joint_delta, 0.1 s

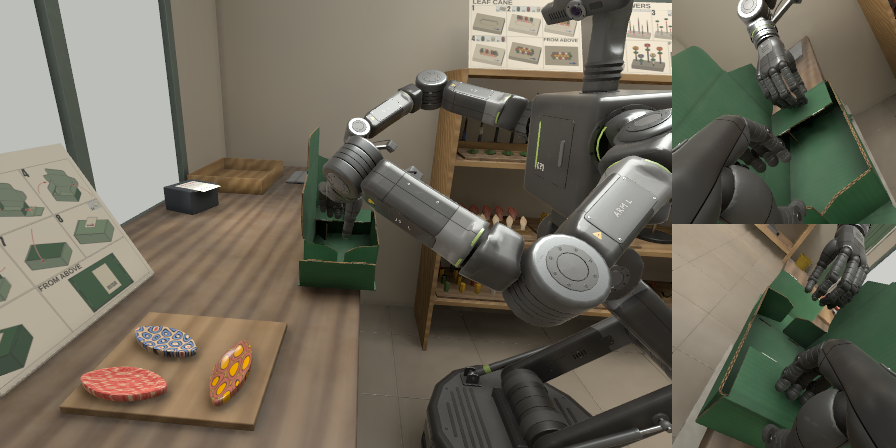R joints 114 34 -128 85 -21 39 102, 531 -88 863, 4 16 -99, 7 98 16, 34, tips 15 22 124, 21 72 125, 4 71 125, -12 71 122, -28 73 109. L joints 59 39 -36 86 99 -76 -49, 536 146 901, 6 -31 -95, -17 93 -31, 43, tips 16 -23 123, 21 -78 125, 4 -83 125, -12 -84 122, -28 -85 110. Torso joints 218. Base. Camera 505 849 1167, 6 -93 -35, -100 -8 4

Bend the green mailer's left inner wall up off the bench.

R487488489493495498502503t500500500i500499500m500508505r500500500l500500500 L558477459472456456497480t501487497i500511498m500510499r500505500l500503500 T499 B500500500
